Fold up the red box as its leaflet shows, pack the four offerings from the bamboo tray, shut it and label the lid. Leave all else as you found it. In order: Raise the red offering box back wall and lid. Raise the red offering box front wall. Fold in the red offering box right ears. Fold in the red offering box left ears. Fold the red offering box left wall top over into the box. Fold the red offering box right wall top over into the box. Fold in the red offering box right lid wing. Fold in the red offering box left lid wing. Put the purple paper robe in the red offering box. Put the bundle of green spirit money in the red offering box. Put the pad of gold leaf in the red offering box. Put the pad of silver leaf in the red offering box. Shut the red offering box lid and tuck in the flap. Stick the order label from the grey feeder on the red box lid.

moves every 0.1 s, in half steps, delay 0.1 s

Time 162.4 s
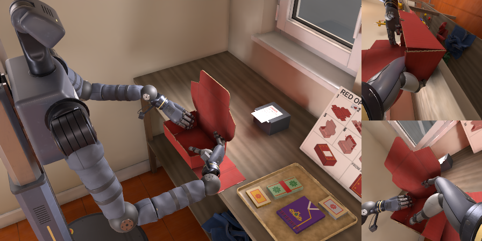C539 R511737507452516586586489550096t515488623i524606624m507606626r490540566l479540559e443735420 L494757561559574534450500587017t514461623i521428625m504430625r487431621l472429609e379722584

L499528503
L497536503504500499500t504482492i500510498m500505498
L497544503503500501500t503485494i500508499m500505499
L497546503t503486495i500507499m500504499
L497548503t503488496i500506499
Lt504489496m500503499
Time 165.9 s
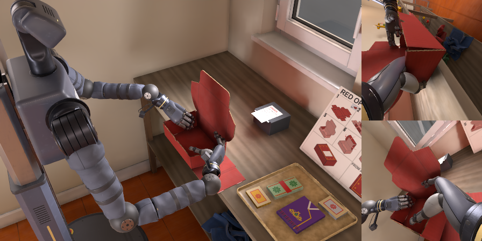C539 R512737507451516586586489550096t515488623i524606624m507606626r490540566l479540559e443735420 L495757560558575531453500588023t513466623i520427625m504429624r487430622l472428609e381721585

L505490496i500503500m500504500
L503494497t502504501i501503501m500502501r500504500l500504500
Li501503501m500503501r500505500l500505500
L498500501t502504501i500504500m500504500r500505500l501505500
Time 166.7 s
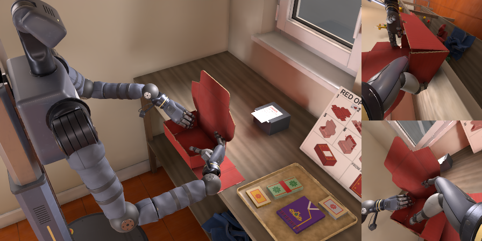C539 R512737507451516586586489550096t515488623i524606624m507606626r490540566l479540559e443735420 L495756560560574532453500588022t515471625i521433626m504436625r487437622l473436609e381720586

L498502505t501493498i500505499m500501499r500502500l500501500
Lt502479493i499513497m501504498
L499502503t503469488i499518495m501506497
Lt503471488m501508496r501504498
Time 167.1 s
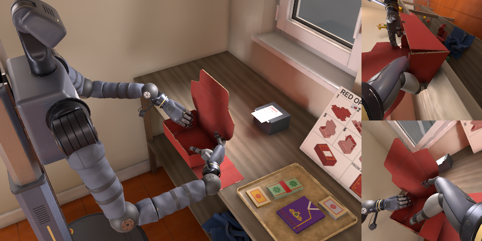C539 R512737507451516586586489550096t515488623i524606624m507606626r490540566l479540559e443735420 L495756561560574532453500588018t515469624i521435625m504437625r487441622l472439609e380720586

Lt503471488i500516494m500509496r501506498l500501500
Li500517494m500510496
Lt503472487i499517494m500510496
Lr501506498l500501500
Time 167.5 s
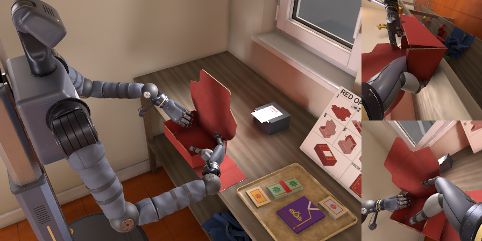C539 R512737507451516586586489550096t515488623i524606624m507606626r490540566l479540559e443735420 L495756561560574532453500588009t516464623i521439624m504440624r488442621l472439609e380720586

Lt503473488m500508497l500502500
Lr500506498
Lt503474488m500508498
Lt503475488
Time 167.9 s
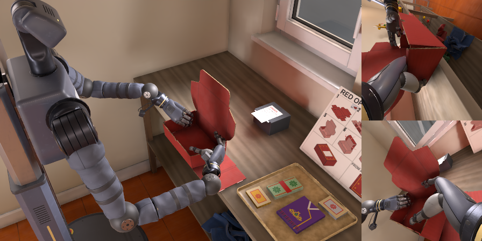C539 R512737507451516586586489550096t515488623i524606624m507606626r490540566l479540559e443735420 L495756561559574532453499588004t515461622i520442624m504442624r488443621l472441609e380720586

L501500497501500497500t502477489i500511496m501507497r501506498
L503500497503500497500
L503506497t502478490i500510496
L501512497t502479491i500510497
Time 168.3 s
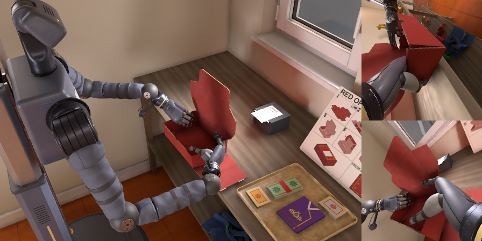C539 R512737507451516586586489550096t515488623i524606624m507606626r490540566l479540559e443735420 L495756561560573533453499588004t515461623i520442624m504443624r488443621l472442609e380720586

L500518500i500509497m500506497
L498524501
L498526501
L499528503t504477490i500510496m500505498r500503499
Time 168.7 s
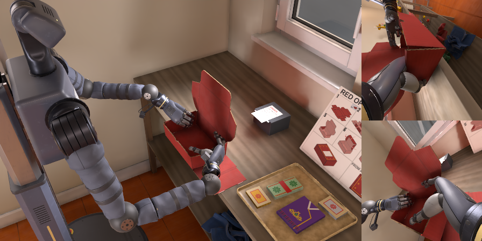C539 R512737507452516586586489550096t515488623i524606624m507606626r490540566l479540559e443735420 L495756561560573533453499588004t514462623i520443624m504443624r488443621l472442609e381720585

L499530503
hold
hold
hold
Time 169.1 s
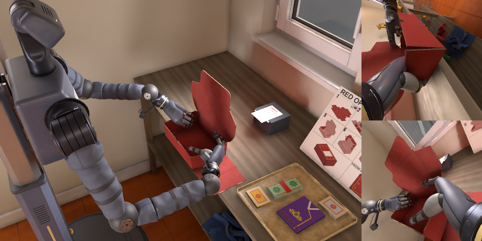C539 R511737507452516586586489550096t515488623i524606624m507606626r490540566l479540559e443735420 L495757561560573533453499588004t514462623i521443624m504443624r487443621l472442609e381721585

hold
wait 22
R498490464481498480500 L496522501501502504500t503485494i500506498m501503499r500502499
R492478426465496460500 L496516501500502506500t501496499i500501500m500501500r500501500
R489472408459496452500 L496514501500500504500t500501500i500499500m500499500r500499500l500499500
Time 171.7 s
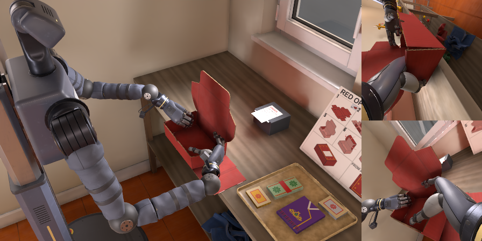C539 R511737504452523585585487551096t515488623i524606624m507606626r490540566l479540559e443734417 L495757561559574532453499588004t514462623i521443624m504442624r487442621l472442609e381720585

R485476409459496452500 Lt500502500i500498500m500498500r500497500l500497500
R481488415461498451500 L497510503t501503500i500497500m500496500r500496500l500496500
R475506417467502449500 L497502503t501506500i500494500m500494500r500493500l500493500
R467530418473506444500 L492478501t501516501i500483501m500486501r500487500l499486500
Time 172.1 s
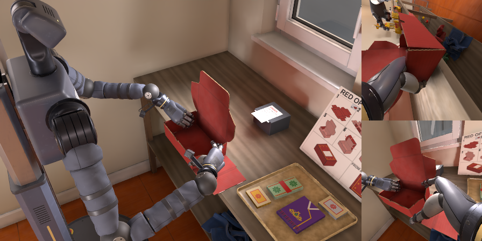C539 R509733484467562571576474559096t515488623i524606624m507606626r490540566l479540559e440727395 L495757560557575532453498588010t513465623i521440624m504440624r487440621l472439609e381720586

R464548420479508442500 L488450496500500500500t501523501i500477501m500484501r501482500l500479500
R461558423483508440500 L486430491496502506500t501527501i500473501m500480501r501478501l500477499
R461562423484508439500 L486426486493502514500t501526501i500473500m500477501r500473500l499477496e520482513
R464564422485508441500 L499442470487498522500t501523500i500478499m500473500r500477500l501482494
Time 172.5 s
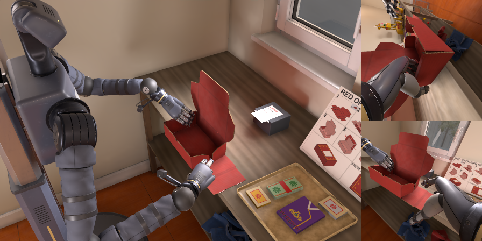C539 R502743466502581559564453561096t515488623i524606624m507606626r490540566l479540559e418724385 L493748559556577531454498589052t515487624i521417626m504422626r488421622l471418610e381718588

R468560426484508444500e384504549 L515464451483494528500t500516498m500478499r500484499l501487495
R481540452488506464500e425510549 L530482436482492531500t500510498i500495499r500491499
R493516483495502487500 L539498426482492531500r500494500
L537524431485492527500r500496500l500498499
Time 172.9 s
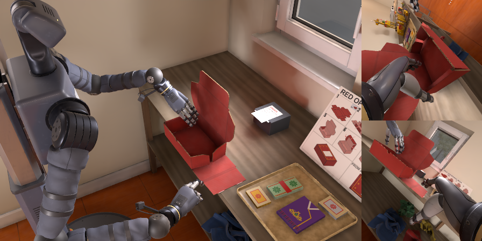C539 R497754451536579550547439563096t515488623i524606624m507606626r490540566l479540559e394724393 L494739550539589523451499587096t515510623i521395624m504395625r488397622l472398604e395716585

L529550443489492522500l500498499
L513570467492494512500
L500578489497498503500i500499500
L494570502
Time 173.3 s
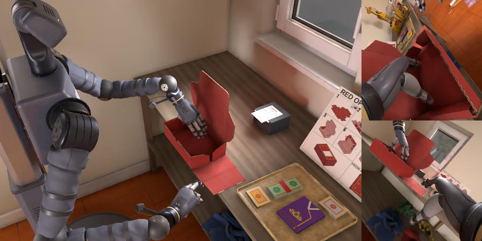C539 R497754450537579549547439564096t515488623i524606624m507606626r490540566l479540559e394724393 L500749537523596516446498584096t515513623i521395624m504393625r487393622l472396602e405718576

L495556504
L495546504
L493546503
L495548504
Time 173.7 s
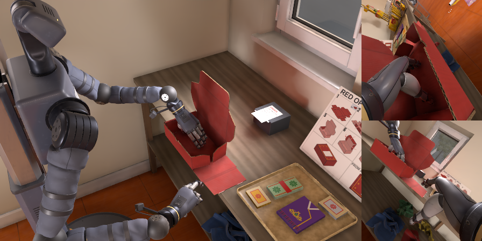C539 R497754451537579549546439564096t515488623i524606624m507606626r490540566l479540559e394724393 L499759537524596515447500585096t515513623i519393623m503393625r488393622l472396602e402721574

Lt502499501i503502501m502501501
Lt503498501
Lt504497501i504502501m503501501
Li504502501
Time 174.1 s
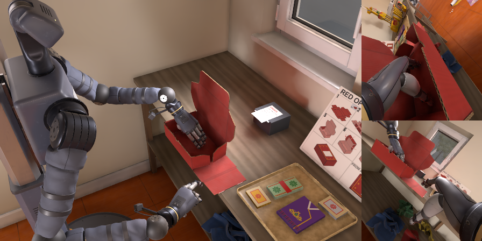C539 R496754450537579549546438564096t515488623i524606624m507606626r490540566l479540559e394724393 L499760537526595514446502584096t512514622i518394624m502394625r488393622l472396602e401721574

Lt505496502i505502501
R508502503 Li505502501
R510504504 Lt506495502i506502501m503500501
R512506504 Lt506494502i506502501
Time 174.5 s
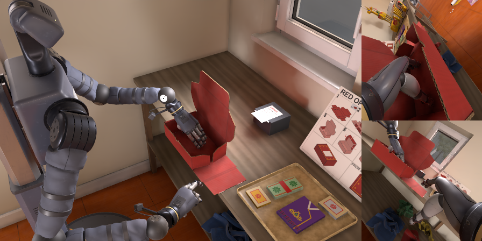C539 R496754450537579549546438564096t515488623i524606624m507606626r490540566l479540559e394724393 L499760537527595515446502584096t513515622i519394624m503394625r488393622l472396602e401721574

R510504503 Li506502501
Li506502501
R505502502500500500500 Lt506493503
Lt506492503
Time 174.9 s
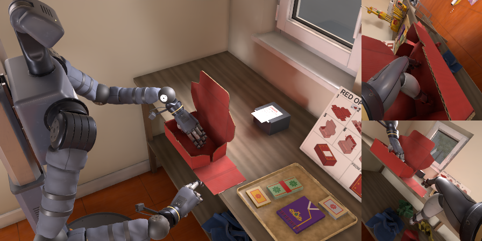C539 R497754451537579549546438564096t515488623i524606624m507606626r490540566l479540559e395725393 L499760537527595515446502584096t514515622i520394624m505393625r488393622l472396602e402721574

hold
Lt506492503i506503501m501501501
Lt506491503
hold
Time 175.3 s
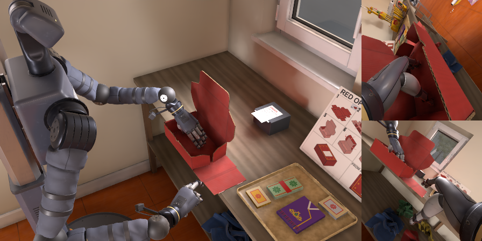C539 R497754451537579550546438564096t515488623i524606624m507606626r490540566l479540559e395725394 L499760537527595515446502584096t515514622i521393624m505393625r488393622l472396602e401721574

Lt506491503
Lm500501501
Lt506490503i506504502
Li506505502
Lm500502501
hold
Lt507489504i506505502m499502501
hold
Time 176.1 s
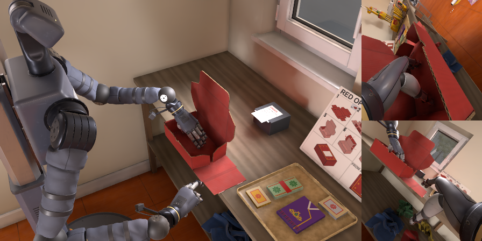C539 R497754451537579550546438564096t515488623i524606624m507606626r490540566l479540559e395725394 L499759537527595515446502584096t515514622i521393624m505393625r488393622l472396602e402721574

Lt507488504
Li506505502
Lt507488504
Li507506502m499502501
Lt507488504
hold
Lt507488504
hold
Lt507488504i506508503
hold
Lt507487503m499503500
hold
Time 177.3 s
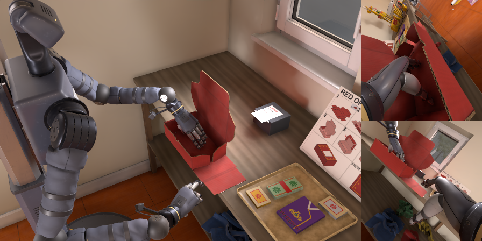C539 R497754451537579550546438564096t515488623i524606624m507606626r490540566l479540559e395725394 L499760538526595515446502584096t515513623i521393624m504393625r488393622l472396602e402721574

Li506508502
Lm501501501
Lt507486504i506509503
Lt507486504i506510503m501499500
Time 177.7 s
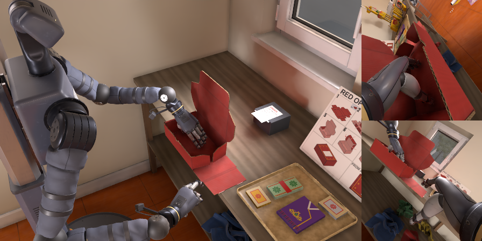C539 R497754451537579550546438564096t515488623i524606624m507606626r490540566l479540559e395725394 L499759538526595515446502584096t515513622i521392623m503395626r488393622l472396602e402721574

hold
Lt507485504i505510503m501498500
Li505511503
Lm501498500
Li505512504
Li505514504m502497499
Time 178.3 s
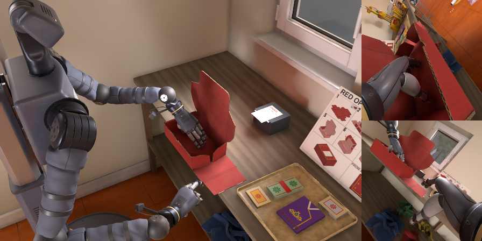C539 R497754451537579550546438564096t515488623i524606624m507606626r490540566l479540559e395725394 L499759538526595515446502584096t515513623i521392623m503395626r488393622l472396602e402721574

Li505515504
Li504516504
Lm500499500
Lt507484504m499501500
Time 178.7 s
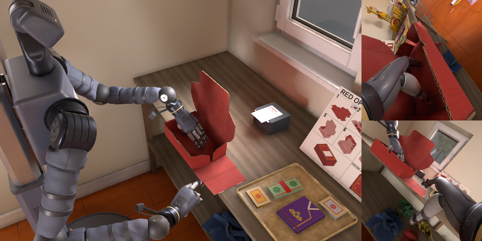C539 R497754451537579550546438564096t515488623i524606624m507606626r490540566l479540559e395725394 L500759537526595514446502584096t515513623i521393624m505392625r488393622l472396602e402721574

hold
hold
Lt507483504
hold
hold
Lt507482505
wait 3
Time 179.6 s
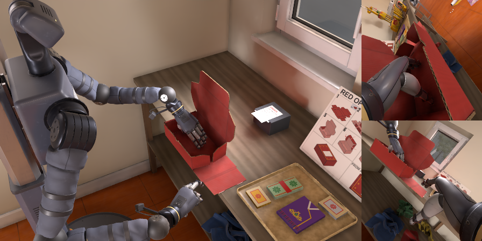C539 R497754451537579550546438564096t515488623i524606624m507606626r490540566l479540559e395725394 L499759537526595514446502584096t515513623i521393624m504393625r488393622l472396602e402721574

Lt507482504
hold
hold
hold
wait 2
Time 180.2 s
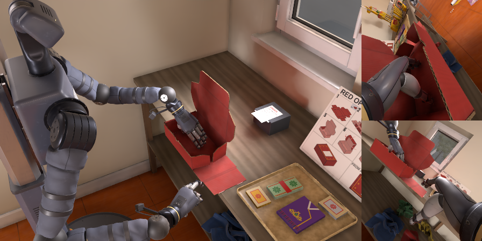C539 R497754451537579550546438564096t515488623i524606624m507606626r490540566l479540559e395725394 L499759537526595515446502584096t515513623i521393624m504393625r488393622l472396602e402721574

hold
Lt507481505
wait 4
Lt508482504i505516504
hold
hold
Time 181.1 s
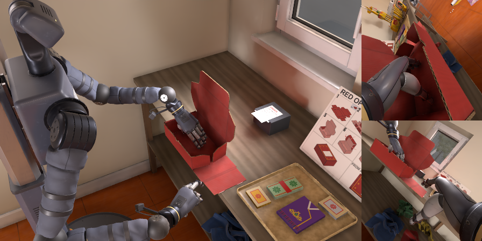C539 R497754451537579550546438564096t515488623i524606624m507606626r490540566l479540559e395725394 L499759537526595514446502584096t515512623i521393624m504393625r488393622l472396602e402721574

hold
hold
hold
Lt508481504
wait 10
Rr500500502l500499501
Ri499500500m499501500r500498517l501497510
Ri498500500m498501500r497518545l500504533 Lt508480505
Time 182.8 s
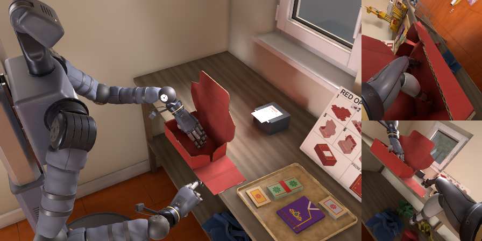C539 R497754451537579550546438564096t515488623i524606624m507606626r490540568l479539560e395725394 L499759537526595515446502584096t515513623i521393624m504393625r488393622l472396602e402721574

Ri498500500r495553552l496534547
Rr496566536l492563533
Ri499500500r500550511l494556512
Rr502520499l496534495
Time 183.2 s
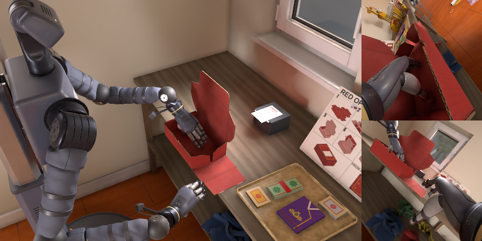C539 R497754451537579550546438564096t515488623i522606624m505607626r486593624l474582609e395725394 L499759538526595515446502584096t515512623i521393623m504393625r488393622l472396602e402721574

Rr501508499l499513495
hold
Rl500503498 Lt507482504
hold
R509504505498498501500 Lt507483504
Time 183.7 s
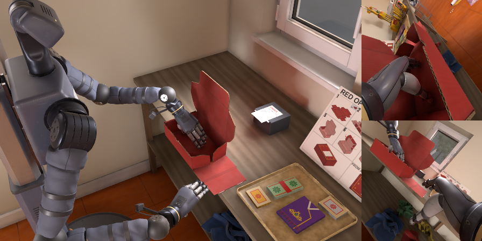C539 R497754451537579550546438564096t515488623i521606624m505607626r487607622l472602603e395725394 L499759538526595515446502584096t515512623i521393623m504393625r488393622l472396602e402721574

R519500520491490506500
R530498537482480509500
R538496545478476509500
R540496546478476509500 Lt508483504
